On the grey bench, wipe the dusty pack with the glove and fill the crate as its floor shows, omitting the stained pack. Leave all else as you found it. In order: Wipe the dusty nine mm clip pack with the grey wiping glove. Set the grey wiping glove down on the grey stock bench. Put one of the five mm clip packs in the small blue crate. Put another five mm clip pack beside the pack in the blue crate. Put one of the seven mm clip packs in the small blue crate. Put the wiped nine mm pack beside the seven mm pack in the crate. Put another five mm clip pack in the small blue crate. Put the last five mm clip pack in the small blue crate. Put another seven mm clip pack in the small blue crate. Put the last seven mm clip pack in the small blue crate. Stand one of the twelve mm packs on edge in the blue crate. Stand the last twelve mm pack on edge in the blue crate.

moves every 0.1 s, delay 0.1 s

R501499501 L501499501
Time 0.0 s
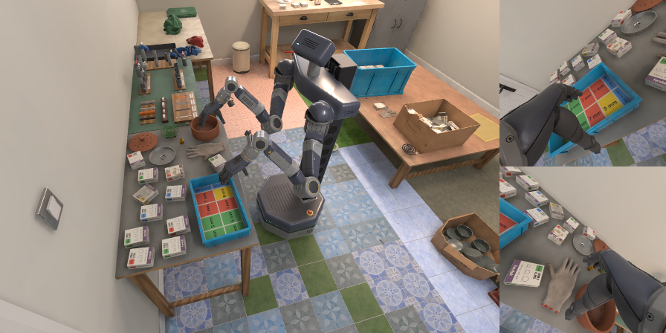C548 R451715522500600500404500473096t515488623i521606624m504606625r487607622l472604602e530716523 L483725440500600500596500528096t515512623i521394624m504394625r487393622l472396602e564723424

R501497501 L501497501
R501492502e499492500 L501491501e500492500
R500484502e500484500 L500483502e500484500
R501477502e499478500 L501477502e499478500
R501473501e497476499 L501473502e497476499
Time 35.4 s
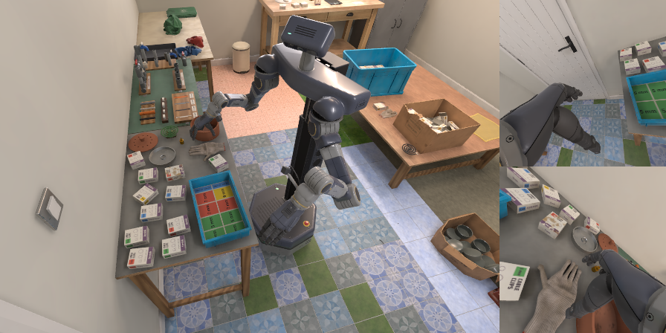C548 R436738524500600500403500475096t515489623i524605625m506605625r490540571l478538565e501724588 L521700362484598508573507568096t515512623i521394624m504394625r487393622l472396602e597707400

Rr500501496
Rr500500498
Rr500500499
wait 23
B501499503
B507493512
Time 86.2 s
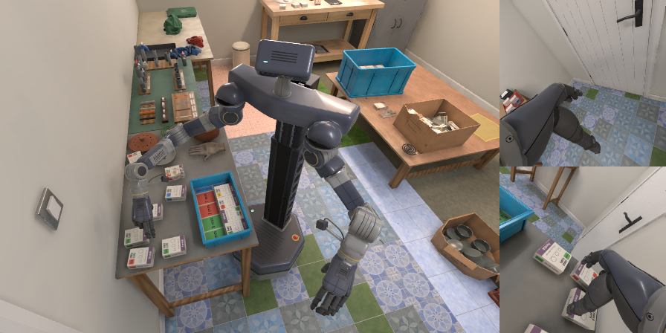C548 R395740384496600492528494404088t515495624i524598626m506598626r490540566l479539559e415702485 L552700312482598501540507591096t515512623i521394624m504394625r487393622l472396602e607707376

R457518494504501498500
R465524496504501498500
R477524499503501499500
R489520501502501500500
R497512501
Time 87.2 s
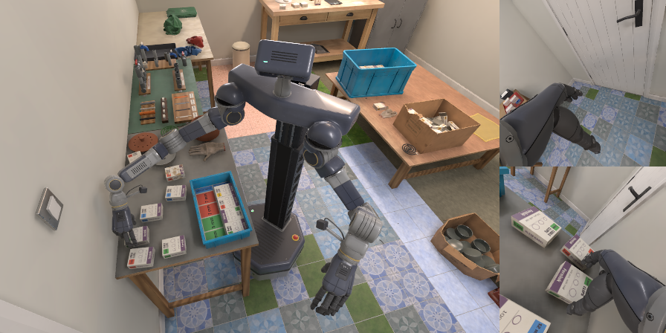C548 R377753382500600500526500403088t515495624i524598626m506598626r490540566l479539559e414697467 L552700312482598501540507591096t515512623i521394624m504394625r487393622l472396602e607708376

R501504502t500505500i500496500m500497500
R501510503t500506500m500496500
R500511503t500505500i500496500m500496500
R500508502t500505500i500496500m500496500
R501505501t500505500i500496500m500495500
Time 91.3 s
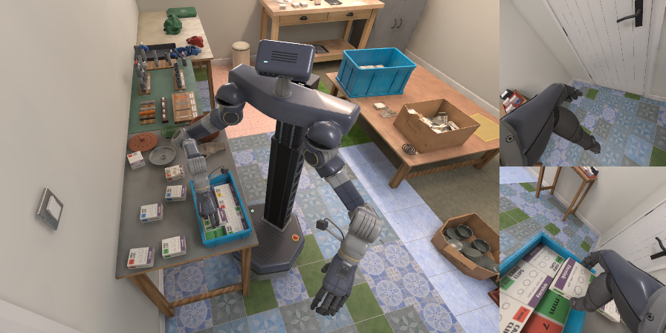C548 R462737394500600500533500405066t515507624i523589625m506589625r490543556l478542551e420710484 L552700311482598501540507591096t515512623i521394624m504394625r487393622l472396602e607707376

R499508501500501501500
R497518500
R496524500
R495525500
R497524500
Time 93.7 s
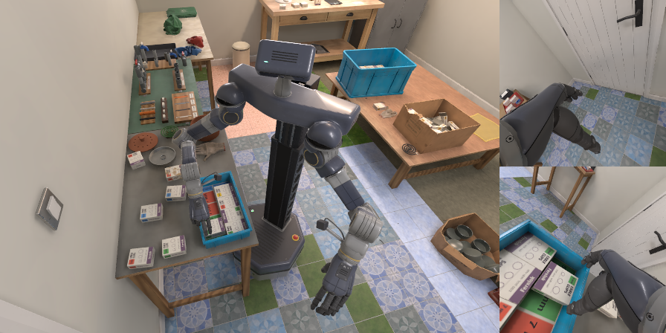C548 R452741389499600500530501405088t515496624i524598625m506598625r490541563l478540557e421711485 L552700312482598501540507591096t515512623i521394624m504394625r487393622l472396602e607707376

R452496474499502500500r500500502e489483485
R453503475499502500500r500500502l501500501
R456509476499502500500r500499501
R463518479499502500500r500499501
R471525485500502501500l500499501
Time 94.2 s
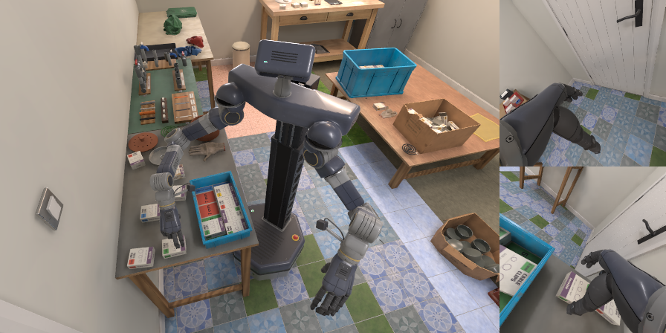C548 R426742374500600500527500404088t515496624i524598625m506598625r490541566l479540559e416703476 L552700311482598501540507591096t515512623i521394624m504394625r487393622l472396602e607708376

R483526492500502501500
R493521497
R498512500
hold
hold
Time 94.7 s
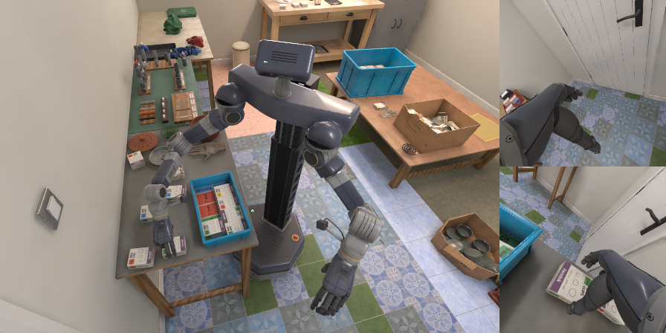C548 R420752371500600500525500403088t515496624i524598625m506598625r490540566l479539560e418706472 L552700312482598501540507591096t515512623i521394624m504394625r487393622l472396602e607708376

hold
R501506502t500505500i500495500m500495500
R501513503e502503501
R500513503t500505500i500495500m500495500
R500509502t500505500i500495500m500495500
R500505501500500499500t500505500i500495500m500495500
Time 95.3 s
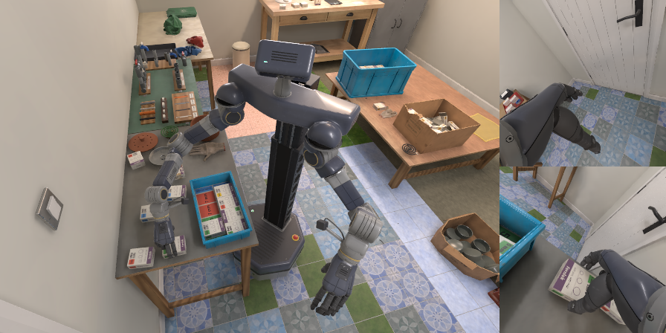C548 R420756371499600500525500403078t515501624i524593625m506593625r490540566l479539560e419707473 L552700311482598501540507591096t515512623i521394624m504394625r487393622l472396602e607707376

Rt500505500i500495500m500495500
Rt500505500i500495500m500495500
Rt500503500i500498500m500499500
Rt500510500i500496500m500496499r500500498l500500498
Rt501517500i499493500m500493499r500500497l501500497
Rt501519499i499491500m500492499r500500497
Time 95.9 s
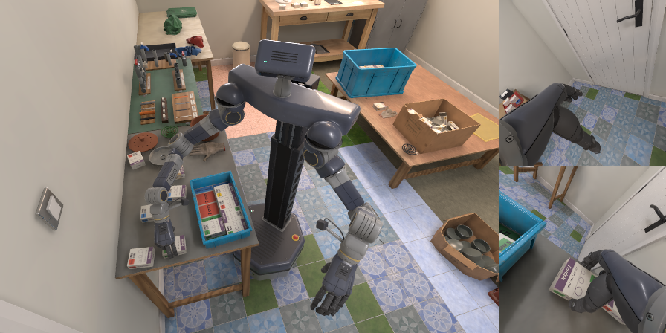C548 R420758371500600500525500403068t515505624i524588625m506588625r490540565l478539559e419708473 L552700311482598501540507591096t515512623i521394624m504394625r487393622l472396602e607707376

Rt501519499i499490500m500490499r500500497l501501497
Ri500489500r500500497
Rr500500497l500500498
R500498501r500500497l500500498
R500492501
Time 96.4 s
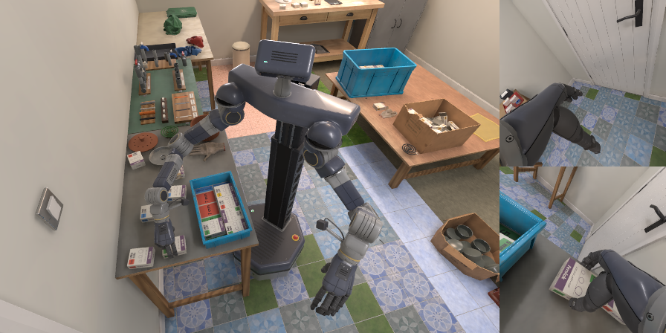C548 R420758371500600500525500403066t515506624i524587625m506588625r490540561l479540555e419708473 L552700311482598501540507591096t515512623i521394624m504394625r487393622l472396602e607707376

R500484501i499490500r500501497l500501498
R500473502
R502465504499500500500
R510464514497499500500r499501499l500501499e493492513
R519468526496498499500e496498525
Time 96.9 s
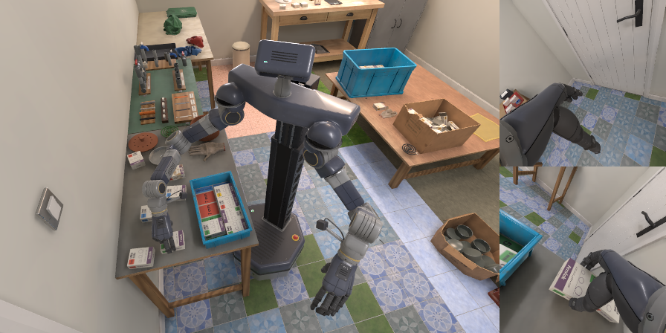C548 R421745372500600499525499403066t515506624i524587625m506588625r490541557l479541552e417705473 L552700311482598501540506591096t515512623i521394624m504394625r487393622l472396602e607707376

R526477535496498498500e502507533
R530486540496498498500r500501499l500501499e509514537
R532492541496498498500e515517539
R532496542496498498500e520518539
R532498542496498498500e525518540
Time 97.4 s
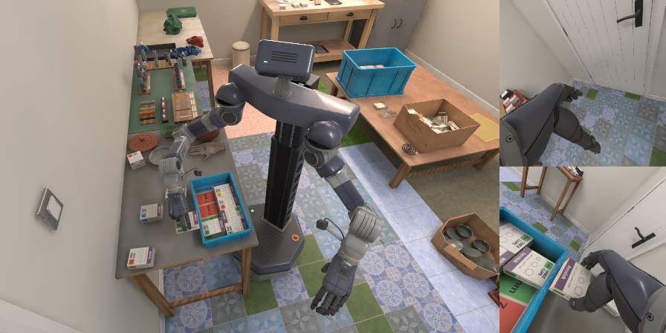C548 R436736391502600491528490405066t515506624i524587625m506588625r490542556l478542551e420709492 L552700312482598501540507591096t515512623i521394624m504394625r487393622l472396602e607707376

R532499541496498498500e529517540
R530500538497498498500e531514537
R527501534497499499500e530510534
R521500527498499499500e524505527
R515499519499499499500
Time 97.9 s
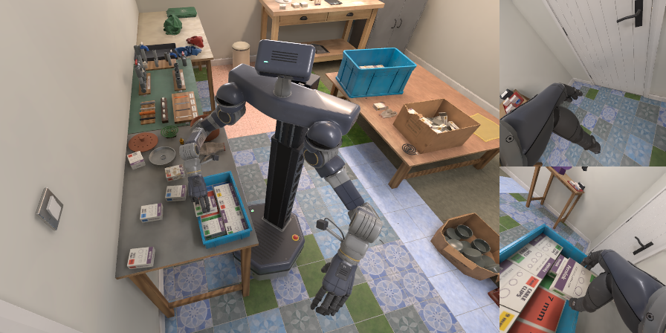C548 R452736411504598483530483406066t515506624i524587625m506588625r490542556l478542551e437717513 L552700312482598501540507591096t515512623i521394624m504394625r487393622l472396602e607707376

R508500510
R502500503500499499500
R500500501
hold
R500501501
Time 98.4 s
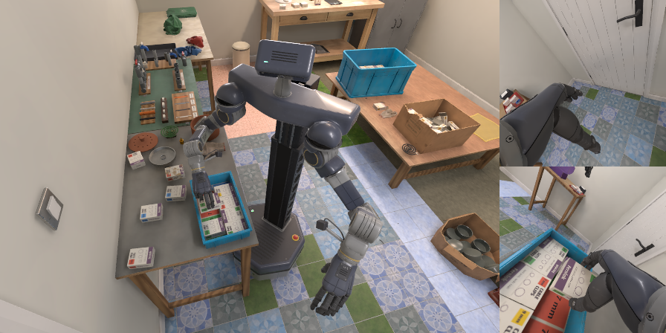C548 R455736414506598483531482407066t515506624i524587625m506588625r490542556l478542551e441718518 L552700311482598501540506591096t515512623i521394624m504394625r487393622l472396602e607707376

R499510501
R498520500
R496526499
R496528499e502497505
R498527500e493490507
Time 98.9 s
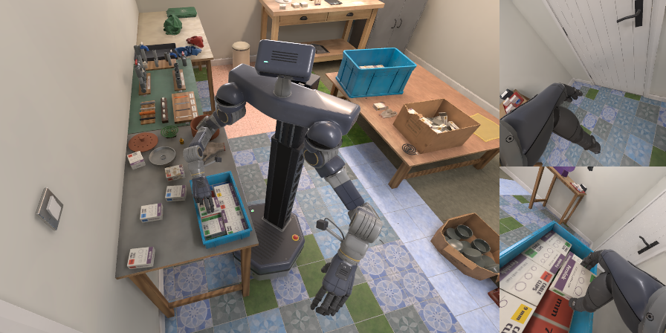C548 R454745413506598483531482407066t515506624i524587625m506588625r490542556l478542551e444719520 L552700312482598501540507591096t515512623i521394624m504394625r487393622l472396602e607707376

R500525501e489488505
R502518496e487492497
R505510489e490501488
R507504484e495508482
R507500482
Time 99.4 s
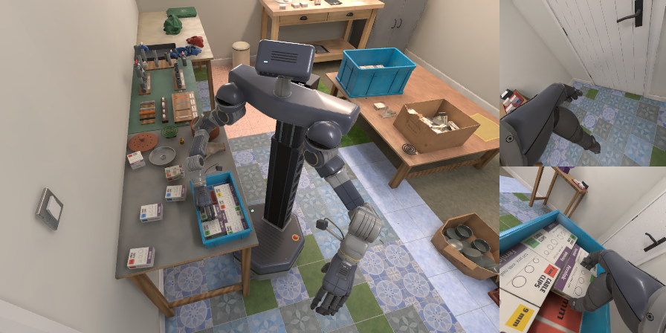C548 R455755410506598483531482407066t515506624i524587625m506587625r490542556l478542551e439715520 L552700312482598501540507591096t515512623i521394624m504394625r487393622l472396602e607708376

R507500482
R506500484
R504500491
hold
Ri499492500m500493500r500501499
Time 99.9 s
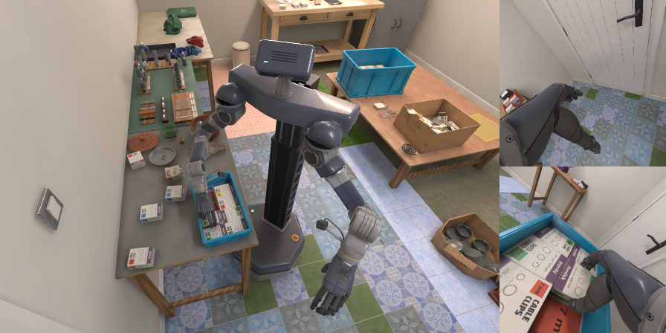C548 R457755402506598483531482407066t515505624i524586625m506586625r490542556l478542551e438720511 L552700312482598501540507591096t515512623i521394624m504394625r487393622l472396602e607707376

R500500500500500500500
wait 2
Rt500515500i500494500m500495500
R500501500t500505500i500498500m500498500
Rt500499500i500501500m500501500
Rt500498500i500502500m500503500
R500501501t500498500i500504500m500504500
R500500501t500497500i500505500m500505500
R500492501t500493500i500509500m500512500r500498504l500498503
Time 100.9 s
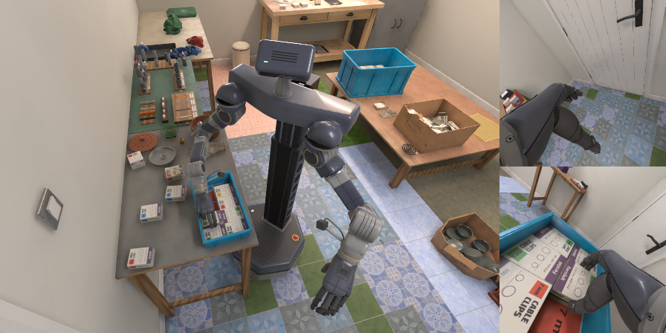C548 R457755402506598483531482407072t516501624i524588625m506588625r490543555l478542551e438720511 L552700311482598501540507591096t515512623i521394624m504394625r487393622l472396602e607707376

R499481501t500494500m500511500r500499503l501497505
R495470498501501500500t500497500i500505500m500506500r500498507l500499503
R488466493502502501500m500500501r500499504l501499505
R475472484502502501500m500498500
R462481476502503501500m500499500r500500502l501499504
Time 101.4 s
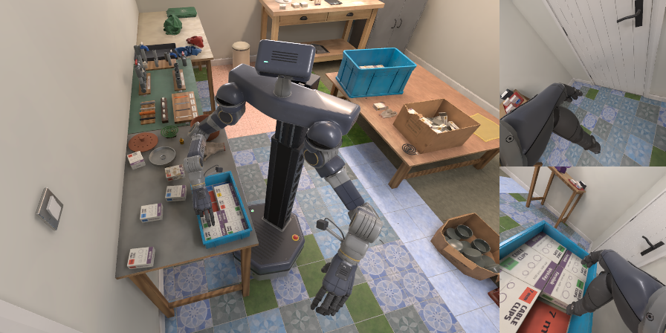C548 R455744400505599485530484406089t516495624i524598626m506599625r490540562l478540555e433718506 L552700312482598501540507591096t515512623i521394624m504394625r487393622l472396602e607707376

R456489472503504500500r500500502l500500502
R455493471503504500500r500500502e476480471
R455495471502504501500r500500502e479479471
R454497471502503502500r500500502e483481471
R454499471502503501500e486482469
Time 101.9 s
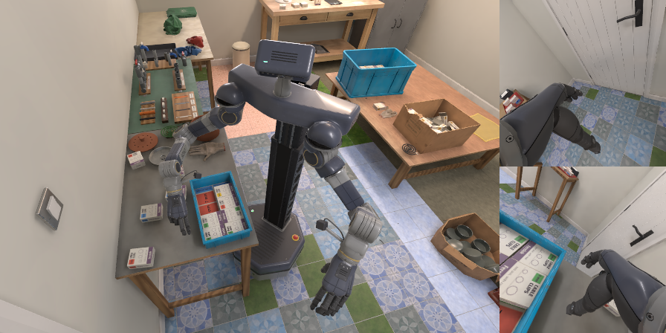C548 R431738386504599490524489403088t515495624i524598626m506598625r490540565l478539559e420709491 L552700311482598501540507591096t515512623i521394624m504394625r487393622l472396602e607707376

R455500471502504501500e488482468
R456502472503504502500e492483467
R456505472503504502500e495483465
R457509473502504501500e498484464
R460513475502504501500
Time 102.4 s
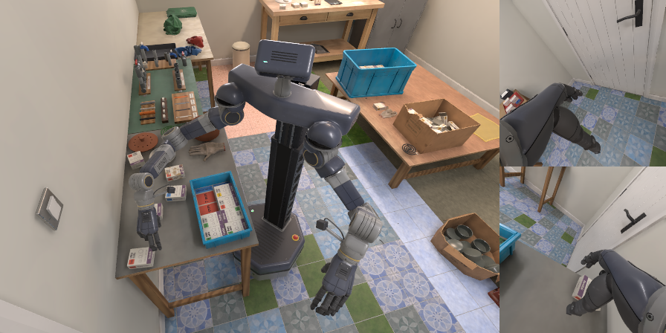C548 R406739370502600496518496402088t515495624i524598626m506598625r490540566l479539559e413699472 L552700311482598501540507591096t515512623i521394624m504394625r487393622l472396602e607707376

R465519479502503502500
R472525484502503502500
R482525491
R492522497501501501500
R497513501
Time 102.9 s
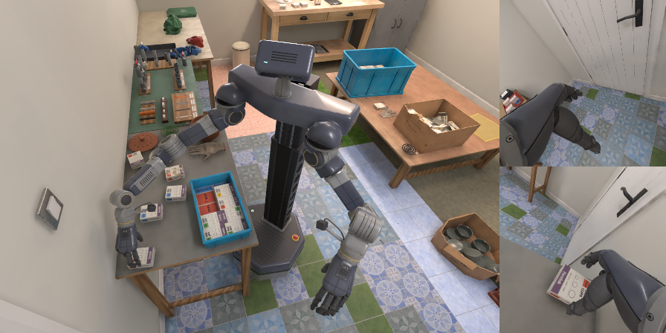C548 R389749359501600500513499401088t515495624i524598626m506598625r490540566l479539559e416694455 L552700311482598501540506591096t515512623i521394624m504394625r487393622l472396602e608708376

R499504502
hold
hold
R500505501t500505500i500497500m500496500
R500511502500501500500t500506500i500496500m500495500
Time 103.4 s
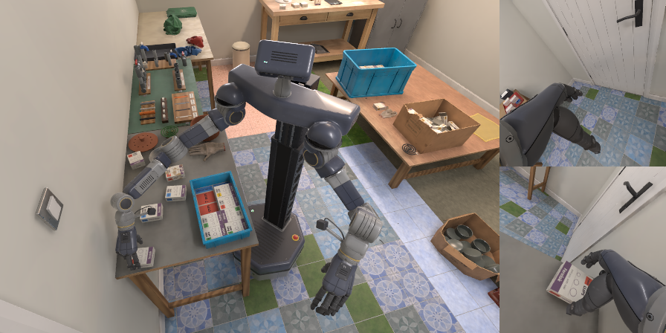C548 R388753359500600500512500401088t515495624i524598626m506598625r490540566l479539559e418695453 L552700312482598501540507591096t515512623i521394624m504394625r487393622l472396602e608708376

R500512502t499506500i500496500m500495500
R500509502t499506500i500496500m500495500
Rt500506500i500496500m500495500
R501501501t500506500i500496500m500495500
Rt500505500i500496500m500495500
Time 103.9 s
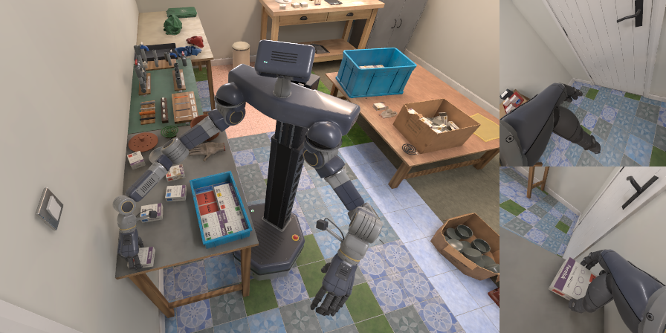C548 R388758359500600500511500401070t515505624i524590626m506590625r490540566l479539559e419697452 L552700311482598501540507591096t515512623i521394624m504394625r487393622l472396602e608708376

Rt500500501i500496500m500501500
Rt500504500i500499500m500498500
Rt500512500i500497500m500495500r500500498l500500498
R500499502t501519499i499494500m500492499r500500497l501500497
Rt501519499i499492500m500491499
Rt501519499i499491500m500490499r500500497l501501497
Rm500490499r500500497
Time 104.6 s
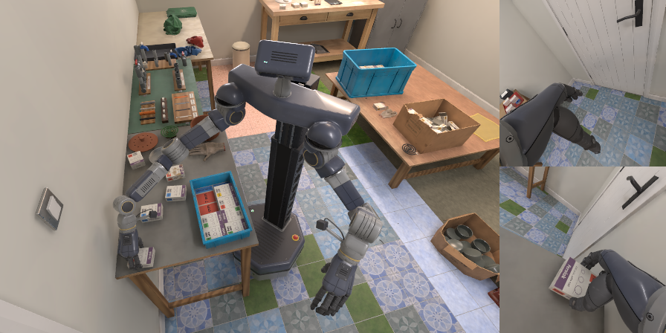C548 R388758359500600500511500401067t515507624i523589625m506589625r490540563l479539557e419697452 L552700311482598501540507591096t515512623i521394624m504394625r487393622l472396602e607708376

R501498501l500500498
R501492501r500500497l500500498
R500485501
R500476502r500501497l500501498
R501468502e491486505
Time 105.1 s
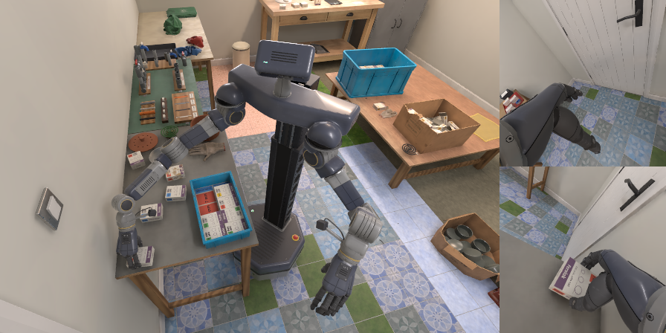C548 R388754359500600500511500401066t515507625i523589625m506589625r490540559l479540553e418696453 L552700311482598501540506591096t515512623i521394624m504394625r487393622l472396602e608708376

R501463502
R500463502i500491500r499501498l500501499
R501469501500500500500
R500477501
R500487501r500502499l500500499
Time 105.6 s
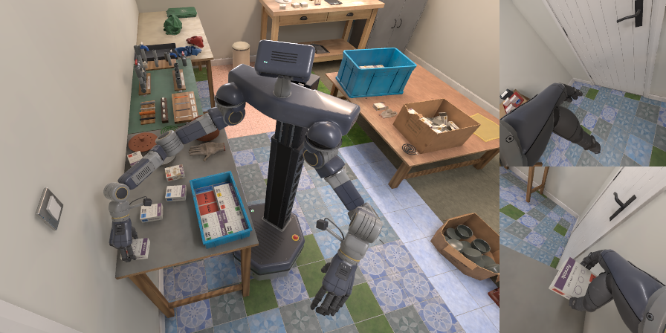C548 R388736359500600500511500401066t515507625i524589625m507589625r490542556l478542551e414689455 L552700312482598501540507591096t515512623i521394624m504394625r487393622l472396602e608708376

hold
hold
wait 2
B500500499
B496503489
B490509472
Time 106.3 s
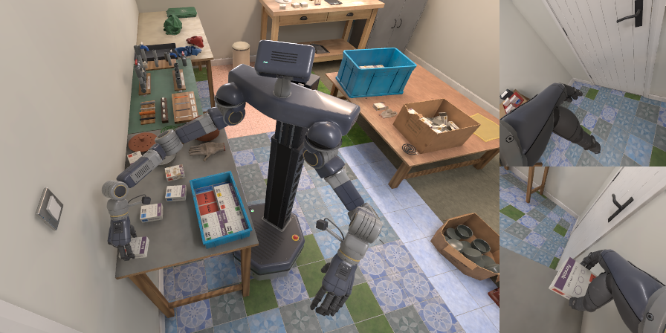C548 R388734360500600500511500401066t515507625i524589625m507589625r490543556l478542551e413688455 L552700311482598501540506591096t515512623i521394624m504394625r487393622l472396602e607708376

B485514455
B483517448
B483516450
B487513461
B493507478
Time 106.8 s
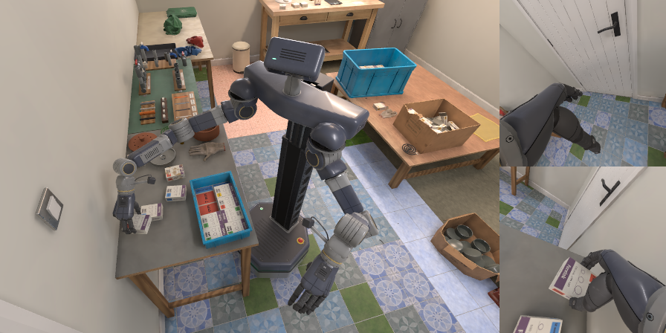C548 R383734388500600500494500400066t515507625i524589625m507589625r490543556l478542551e423688476 L537700313482598504555507583096t515512623i521394624m504394625r487393622l472396602e603708368

hold
hold
hold
hold
hold
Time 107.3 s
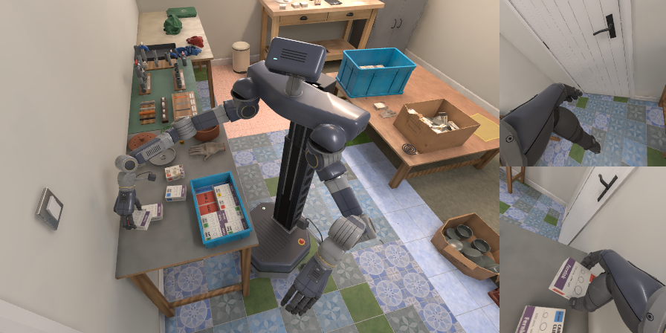C548 R382735391500600500492500400066t515507625i524589625m507589625r490543556l478542551e426688480 L534700312483598505557506582096t515512623i521394624m504394625r487393622l472396602e601707365

hold
hold
hold
hold
R502499502
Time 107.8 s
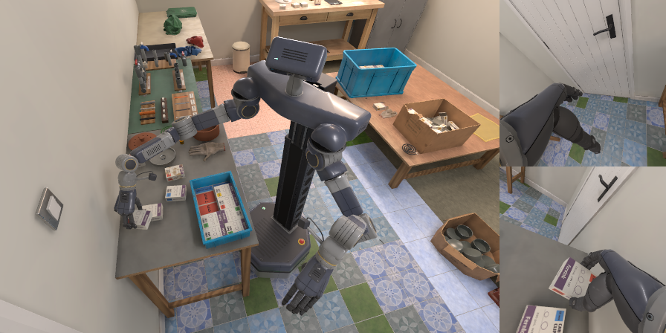C548 R383734391500600500492500400066t515507625i524589625m507589625r490543556l478542551e426688480 L534700312482598504557506582096t515512623i521394624m504394625r487393622l472396602e601708365

R510499506499498500500
R521499512498497500500
R531499517498495500500
R539499521497494499500
R545499523496493499500e507519535
